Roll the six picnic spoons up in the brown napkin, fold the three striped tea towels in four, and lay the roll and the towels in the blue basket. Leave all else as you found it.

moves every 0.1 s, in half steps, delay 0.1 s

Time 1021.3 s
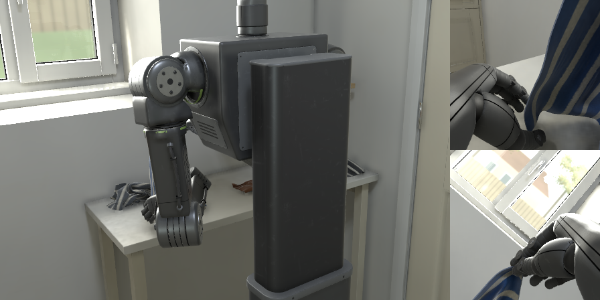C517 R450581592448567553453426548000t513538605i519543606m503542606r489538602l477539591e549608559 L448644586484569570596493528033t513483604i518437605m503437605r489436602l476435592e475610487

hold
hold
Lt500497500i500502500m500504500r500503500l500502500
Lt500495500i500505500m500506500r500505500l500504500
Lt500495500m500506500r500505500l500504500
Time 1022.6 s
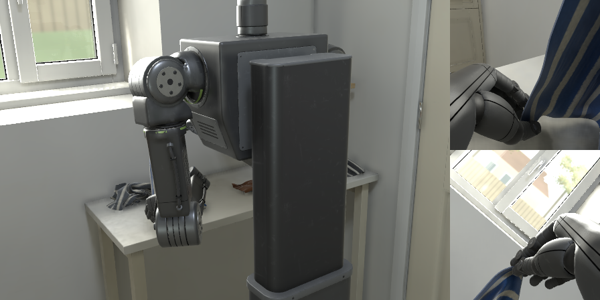C517 R450581592448567553453426548000t513538605i519543606m503542606r489538602l477539591e549608559 L447644586484569570596493528006t512471605i518451605m503454606r489452602l477449592e475610487

Lt500494500i500505500m500506499r500506500l500506500
Lt500494500i500506500m500505499r501506500l500506500
Lt500493499i500506499r501505499l500506500
Lt500492499i500507498
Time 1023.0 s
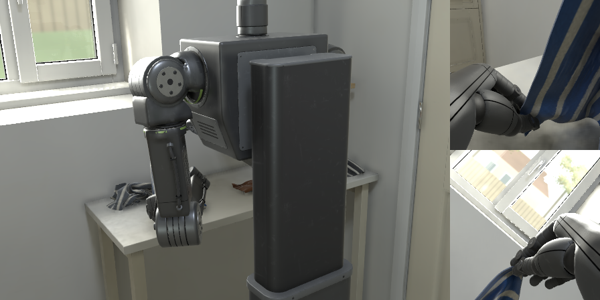C517 R450581592448567553453426548000t513538605i519543606m503542606r489538602l477539591e549608559 L447644586484569570596493528000t513466606i518455606m503460606r489459603l476457592e475610487

Lt500492498i499505499m501503499
Lt501483494i499510496m501506497
Lt503475490i498514494m501508496
Lt503472489i498515494
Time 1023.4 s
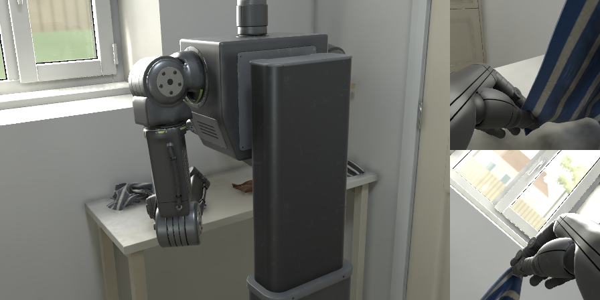C517 R450581592448567553453426548000t513538605i519543606m503542606r489538602l477539591e549608559 L447644586484569570596493528000t513466606i518457606m503461606r490462602l476460592e475610487

hold
hold
Lt503473489
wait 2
L495490489501506501500
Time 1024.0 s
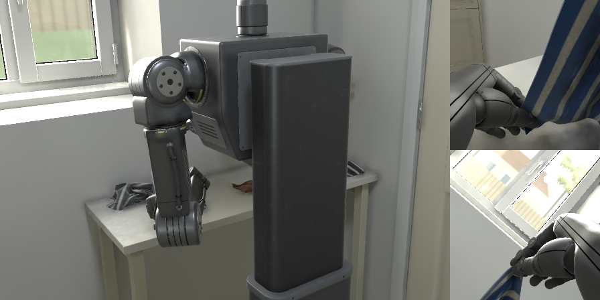C517 R450581592448567553453426548000t513538605i519543606m503542606r489538602l477539591e549608559 L447644586484569570596493528000t513464606i519457606m502462605r490462602l476460592e475610487

L488480478503512503500
L484474471503516506500
L484474468503518506500
L484474468504518507500
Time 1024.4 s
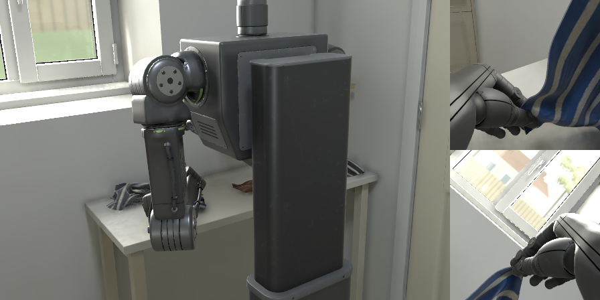C517 R450581592448567553453426548000t513538605i519543606m503542606r489538602l477539591e549608559 L445641583488569572597494522000t512464606i519457606m502462605r490462602l476460592e473611482

L484474468504518507500e459494451
L484472468504516507500e456492451
L485474470504516504500
L488482478
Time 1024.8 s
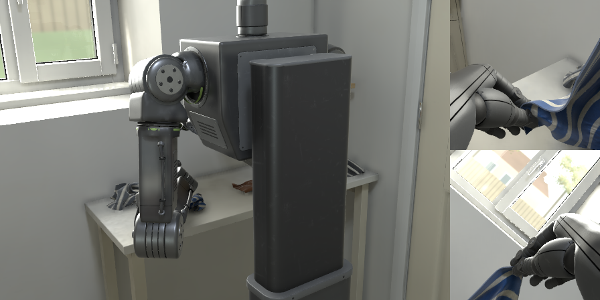C517 R450581592448567553453426548000t513538605i519543606m503542606r489538602l477539591e549608559 L443637578493567574599498511000t512464605i519457606m502462605r490462602l476460592e466610474

L495490489501506501500
hold
hold
hold
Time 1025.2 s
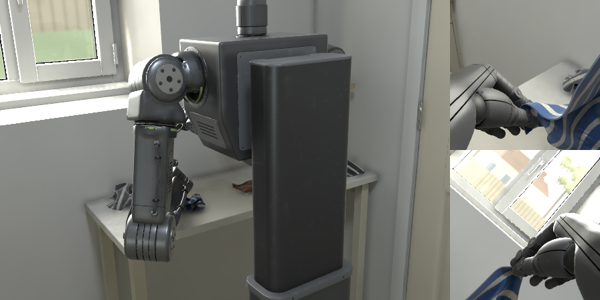C517 R450581591448567553453426548000t513538605i519543606m503542606r489538602l477539591e549608559 L442635576495566575600499508000t512464605i519457606m502462605r490462602l476460592e463609470

hold
hold
hold
hold
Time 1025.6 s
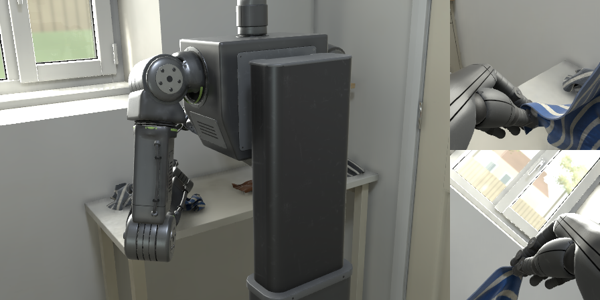C517 R450581591448567553453426548000t513538605i519543606m503542606r489538602l477539591e549608559 L442635576495566575600499508000t512464605i519457606m502462605r490462602l476460592e463609470

hold
B497497500
B487490500
B474480501
B464472502
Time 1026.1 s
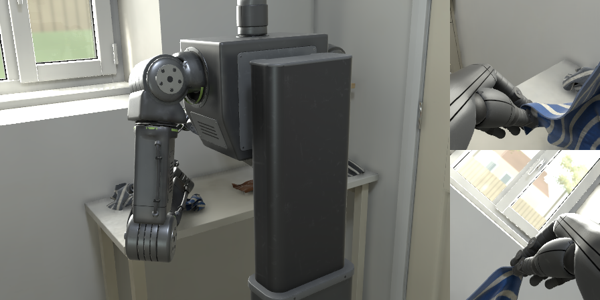C517 R451582591449567553453426548000t513538605i519543606m503542606r489538602l477539591e551608558 L443636575495566575600498508000t512464605i519457606m502462605r490462602l476460592e465609469

B459468502
B461469501
B469476501
R490504504499500499500 B481486501
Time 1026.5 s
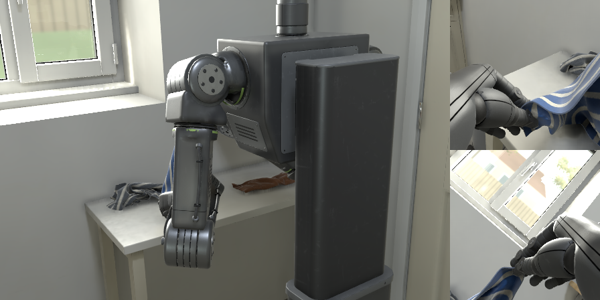C517 R472581583448566553453425547000t513538605i519543606m503542606r489538602l477539591e570608551 L464634567494566575600499508000t512464605i519457606m502462605r490462602l476460592e484609461

hold
R486504502
hold
hold
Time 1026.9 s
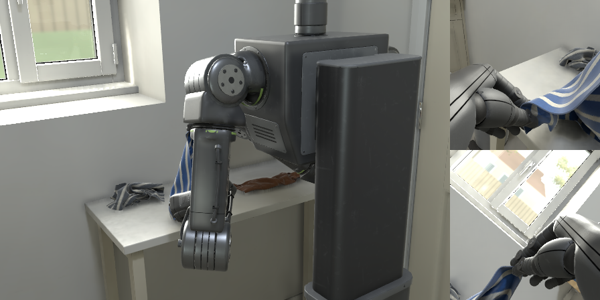C517 R476581581448567553453426548000t513538605i519543606m503542606r489538602l477539591e575608549 L468635565494566575600499508000t512464605i519457606m502462605r490462602l476460592e490609459

hold
hold
hold
hold
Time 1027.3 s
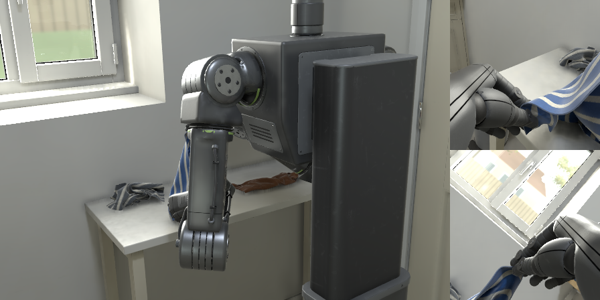C517 R476581581448567553453426548000t513538605i519543606m503542606r489538602l477539591e575608549 L468635565495566575600499508000t512464605i519457606m502462605r490462602l476460592e490609459

hold
hold
hold
hold
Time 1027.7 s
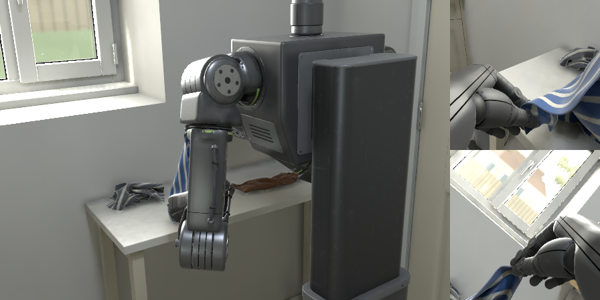C517 R476581581448567553453426548000t513538605i519543606m503542606r489538602l477539591e575608549 L468635566495566575600499508000t512464605i519457606m502462605r490462602l476460592e490609459

R511496506501500501500 L497486500500508511500
R519492515501498504500 L491472503501516521500
R526490522e530494532 L487462504502522531500
R528490523503498506500e534492536 L489460505502524534500
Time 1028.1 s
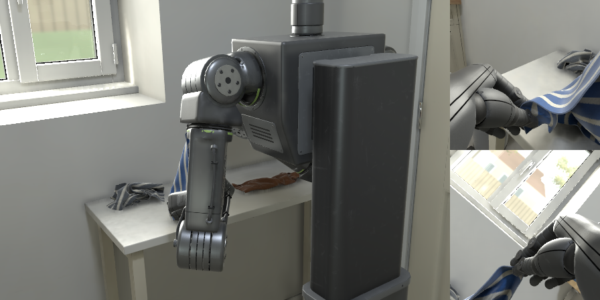C517 R477581582447566553453425547000t513538605i519543606m503542606r489538602l477539591e577608550 L467633566494566575600504505000t512464605i519457606m502462605r490462602l476460592e488608459

R529488525503498506500 L489460505502524534500
R530490523503498506500 L489460505502524534500
R529488522503498506500 L487460504502524534500
R529490522 L487460504502526534500
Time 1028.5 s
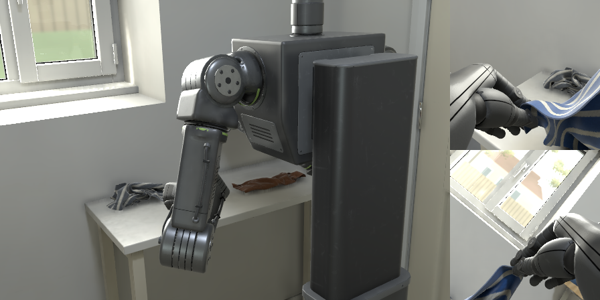C517 R482579587444564553455423546000t513538605i519543606m503542606r489538602l477539591e583607555 L465626567492564576597524491000t512464605i519457606m502462605r490462602l476460592e481606456

R528490523501498504500 L484460504500526533500
R529490525503498506500 L484460504500524533500e444480490
R528488523503498506500 L486460505502524534500e445478491
R528488523503498506500 L487460504502524534500e445476491
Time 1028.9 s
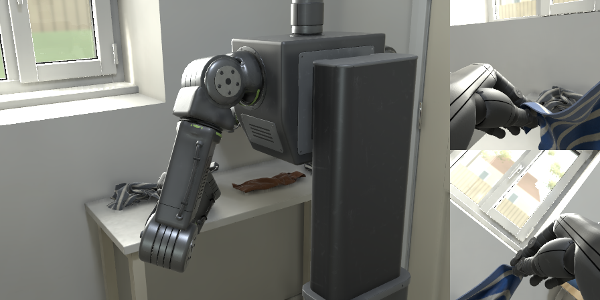C517 R486577591442562553456422544000t513538605i519543606m503542605r489538602l477539591e588606558 L462620568491562578588542476000t512464605i519457606m502462605r490462602l476460592e472603454

R528488523503498506500 L487460504502524534500
R529488522503498506500 L487460504502524534500t504474489
R529490522503498506500 L487458504502524534500
R529488522503498506500 L489458505500524533500
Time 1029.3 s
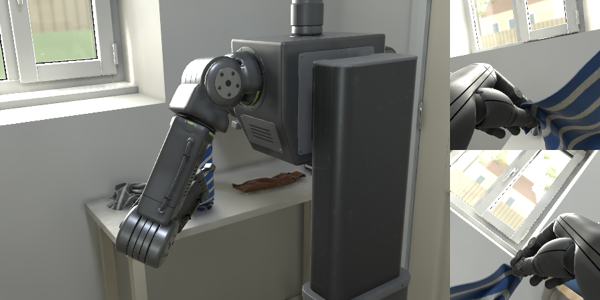C517 R491576595439559553458420543000t513538605i519543606m503542605r489538602l477539591e594604561 L459613569490560580573559465000t511463605i519457606m502462606r490462602l476460592e463599452

R528488521503498506500 L491452505502518531500
R526486519504498507500 L496448507502512528500
R526484516504498507500 L501442507503506527500e473484509
R527482513505498509500 L505436509504502524500
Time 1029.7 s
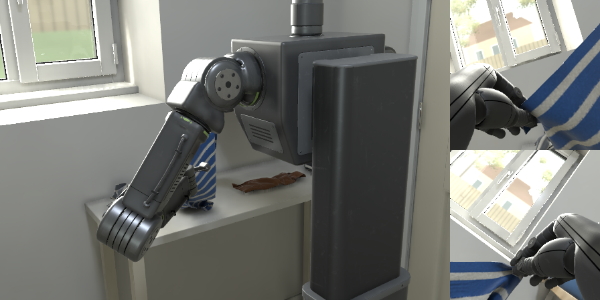C517 R495574599437557553461418541000t513538605i519543606m503542605r489538602l477539591e600603563 L458605570488557581556571458000t511463605i519457606m502461606r490462602l476460592e456595452

R527482513505498509500 L507434510504500524500
R525482512505500509500 L507432510505498523500
R525482512505500509500 L507432510505498523500
R525480512507500507500e527490505 L507432510505498523500
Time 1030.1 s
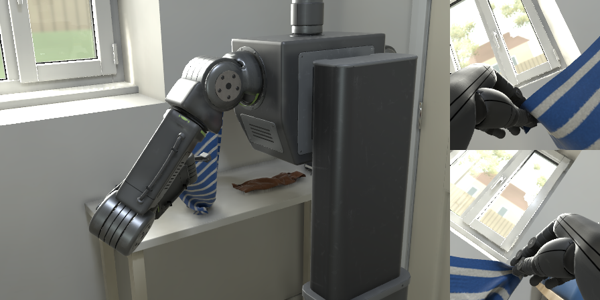C517 R499571602433552554464415538000t513538605i519543606m503542605r489538602l477539591e605601563 L458594572480554582545579459000t511463605i519457606m502461606r490462602l476460592e453593454

R525480512507498510500 L507432510504498524500
R525482512507498510500 L507432510504498524500e481492529
R525482512505498509500 L508432509505498523500e479492531
R525482512507498507500 L507432507505498523500
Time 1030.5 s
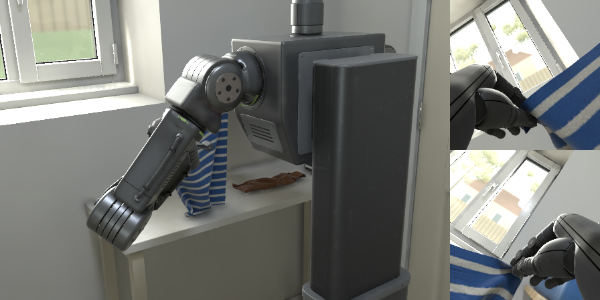C517 R503567604430546555469412535000t513538605i519543606m503542605r489538602l477539591e609600563 L459582574472549583534586461000t511463605i519457606m502461606r490462602l476460592e450593459

R525480512507498507500 L507432507505498523500
R525482512507498510500 L505432509502498523500
R525482512505500509500 L507432510504498524500
R522482512505500509500 L507436510504498521500
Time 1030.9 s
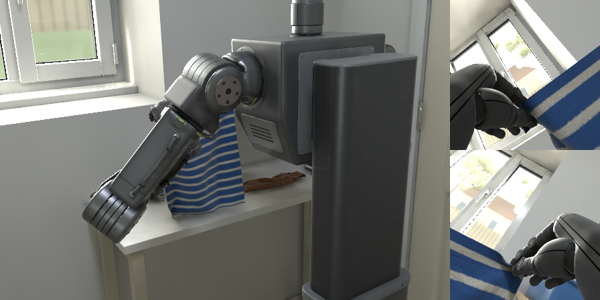C517 R507564607428541556472409531000t513538605i519543606m503542605r489538602l477539591e613598563 L459570575465543583522590463000t511463605i519457606m502461606r490462602l476460592e447591464

R515486508 L505454506504500516500
hold
R504498499501500501500
hold
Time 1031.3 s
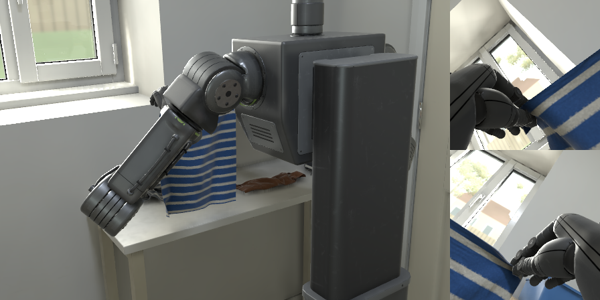C517 R510562609426537556475407529000t513538605i519543606m503542605r489538602l477539591e615598562 L460562577460538584513593465000t511463605i519457606m502461606r490462602l476460592e445590469

hold
R501498499
hold
L500500497
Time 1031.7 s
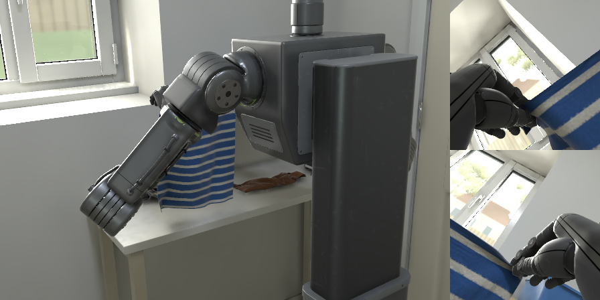C517 R510562608426537556476407529000t513538605i519543606m503542605r489538602l477539591e615598561 L460562577460537584513593465000t511463605i519457606m502461606r490462602l476460592e445590469

hold
L497498497
L499498499
hold
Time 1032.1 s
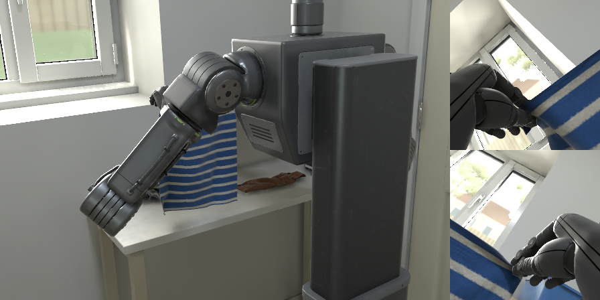C517 R510562608426537556476407529000t513538605i519543606m503542605r489538602l477539591e615598561 L460562577461537584513593465000t511463605i519457606m502461606r490462602l476460592e445590468

hold
hold
hold
hold
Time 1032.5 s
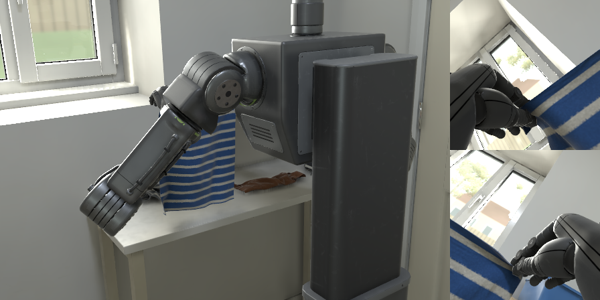C517 R510562609426537556476407529000t513538605i519543606m503542605r489538602l477539591e615598561 L459562577460537584513593465000t511463605i519457606m502461606r490462602l476460592e445590469

hold
hold
hold
hold
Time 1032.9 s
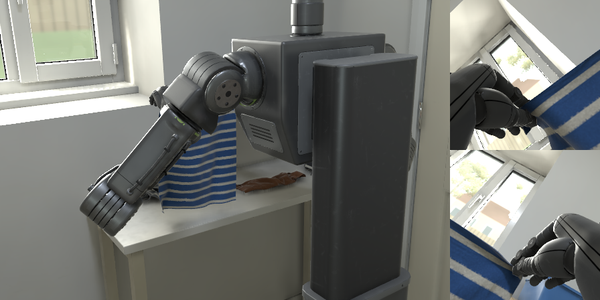C517 R510562608426537556476407529000t513538605i519543606m503542605r489538602l477539591e615598561 L459562577460537584513593465000t511463605i519457606m502461606r490462602l476460592e445590469

hold
hold
hold
hold
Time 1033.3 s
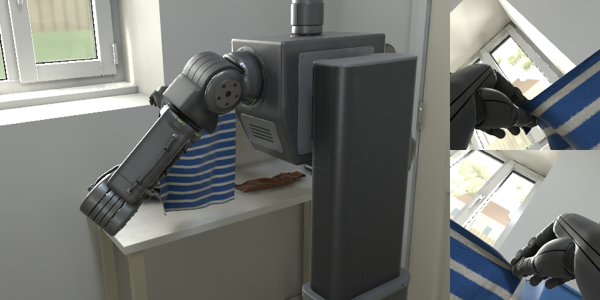C517 R510562608426537556476407529000t513538605i519543606m503542605r489538602l477539591e615598561 L459562577460537584513593465000t511463605i519457606m502461606r490462602l476460592e445590469

hold
hold
hold
hold
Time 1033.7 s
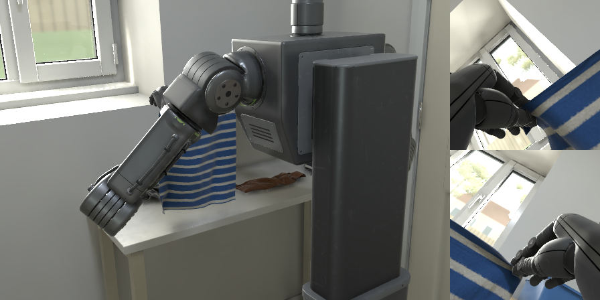C517 R510562608426537556476407529000t513538605i519543606m503542605r489538602l477539591e615598561 L459562577460537584513593465000t511463605i519457606m502461606r490462602l476460592e445590469

hold
R512504483503500503500 L512504481504500502500e503502486
R519510468507500507500 L522508465508500503500e511506471
R527514455508500509500 L531512454513500505500e520510460
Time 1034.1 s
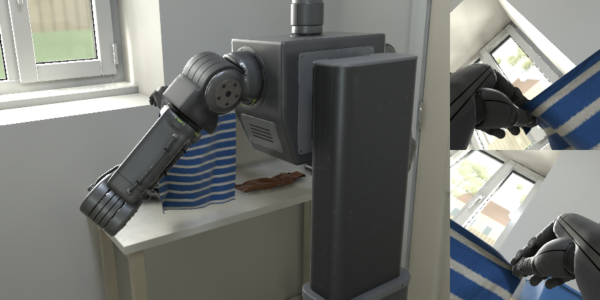C517 R510562608426536556476407528000t513538605i519543606m503542605r489538602l477539591e615598561 L460562577460537584513593465000t511463605i519457606m502461606r490462602l476460592e445590468

R528514451511500509500 L534514451513500505500
R528516454511500509500 L531518454513500505500
R525522460511500509500 L528522460511500506500
R519530468504500504500 L521528469506500503500
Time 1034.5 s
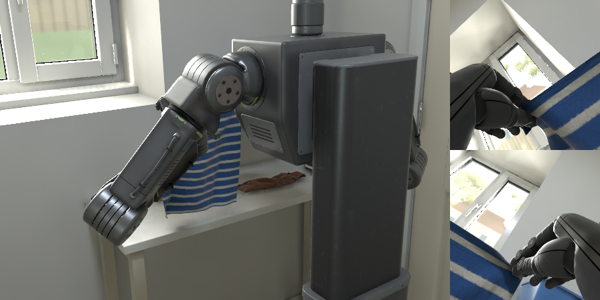C517 R515564600424529558481405523000t513538605i519543606m503542605r489538602l477539591e617603545 L465564569459530586510595472000t511463605i519457606m502461606r490462602l476460592e449592461

R515538475499500499500 L516536476497500500500
R510544482493498496500 L512544483492500497500
R509550489490500493500 L509550486490500495500
R506552492490500493500 L506552492490500495500
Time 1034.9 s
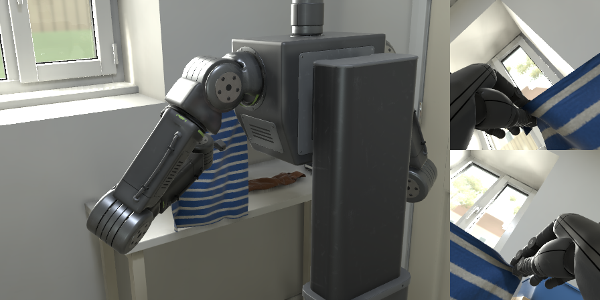C517 R518570596424528558482404522000t513538605i519543606m503542605r489538602l477539591e616604529 L468570564459529586510596472000t511463605i519457606m502461606r490462602l476460592e452593455

R504552493490500493500 L504552493489500497500
R501550499490500493500 L501550499487500495500e500498494
R497550506489500491500 L498550504487500495500
R493546513490500490500 L493548513487500495500
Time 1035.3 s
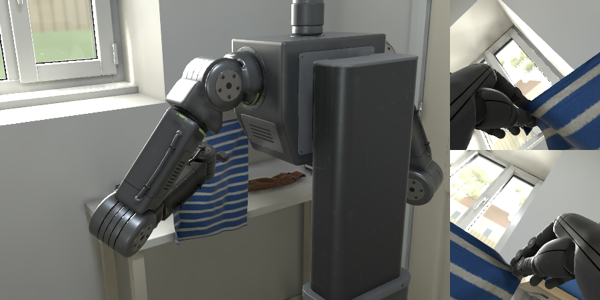C517 R518579595425535556477407528000t513538605i519543606m503542605r489538602l477539591e616604524 L469579563460536584512593466000t511463605i519457606m502461606r490462602l476460592e453593452

R490546518490500490500 L488544519487500495500
R487544524489500491500 L487544524487500495500
R485544525489500491500 L485542525487500495500
R484542526489500491500 L484540526487500495500
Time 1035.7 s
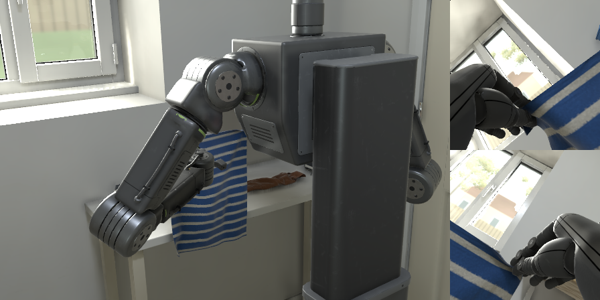C517 R517588598427542554472410533000t513538605i519543606m503542605r489538602l477539591e617604527 L467588566461543581515590460000t511462605i519457606m502461606r490462602l476460592e453593453

R484538529492500491500 L481538529487500495500
R482532533493500493500 L481534532489500497500
R479528536495500494500e487502548 L479528536492500497500
R476524539494500497500e483502549 L476524539493500498500
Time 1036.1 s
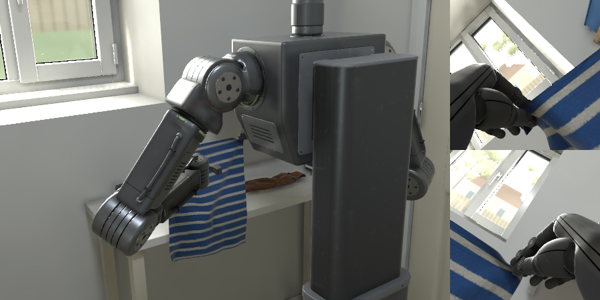C517 R513595603429549551468413538000t513539605i519543606m503542605r489538602l477539591e616605535 L464595571462550578517587453000t511462605i519457606m502461606r490462602l476460592e453595457

R475522540494500497500 L475522540
R475522540 L475522540496500498500
R476520542497500497500 L475520540496500498500e493502537
R476520542497500497500 L475520540494500497500
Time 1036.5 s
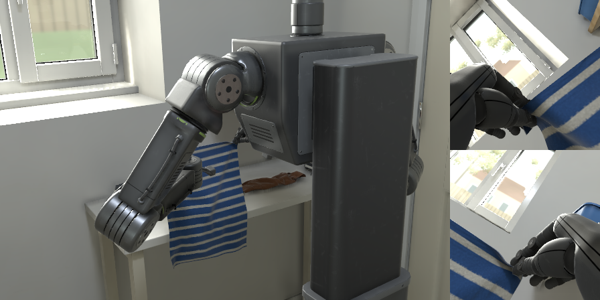C517 R509599610430552550466415541000t513539605i519543606m503542605r489538602l477539591e612605543 L459600579462553576518585450000t511462605i519457606m502461606r490462602l476460592e453596462

R475520543496500496500 L475520540
R475520543496500496500 L476520542496500498500
R476520542496500496500 L473518542494500500500
R475520540 L476518542
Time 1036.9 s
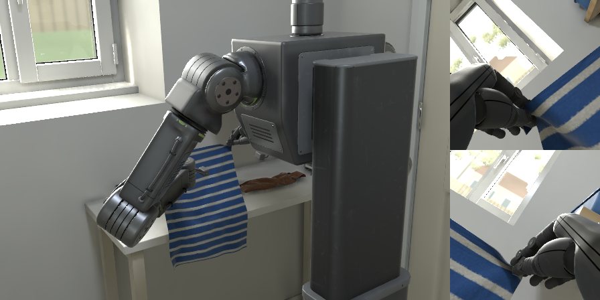C517 R504603618431554549464417542000t513539605i519543606m503542605r489538602l477539591e607605550 L454604586463555575519583448000t511462605i519457606m502461606r490462602l476460592e452596469

R475518540497500497500 L473518542496500498500
R473518542497500497500 L473518542496500498500
R475518543497500497500 L473518542496500498500e497496541
R475518543497500497500 L473516542e496496542
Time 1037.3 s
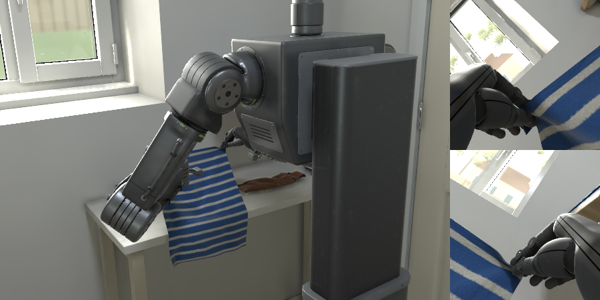C517 R499607625432556547463418544000t513539605i519543606m503542606r489538602l477539591e601605555 L450607594464557573520582446000t511462605i519457606m502461606r490462602l476460592e453597475

R473516542 L475516543496500498500
R473514542497500497500 L473516542
R473514542 L473516542
R475516543497500497500 L473516542497500500500
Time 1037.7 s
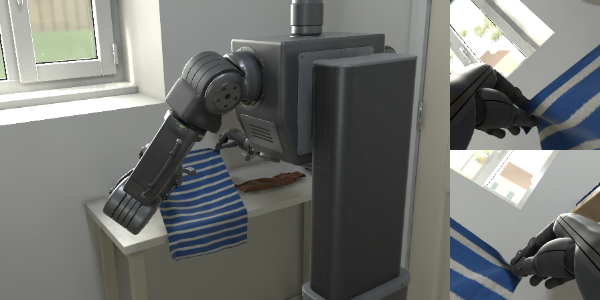C517 R494611633433558547462419545000t513539605i519543606m503542606r489538602l477539591e595604561 L445610601464559572520580444000t511462605i519457606m502461606r490462602l476460592e452596482

R475516543 L475516543496500498500
R475516543497502497500 L475516543
R475514540 L476516539
R484510526 L484510526499500499500
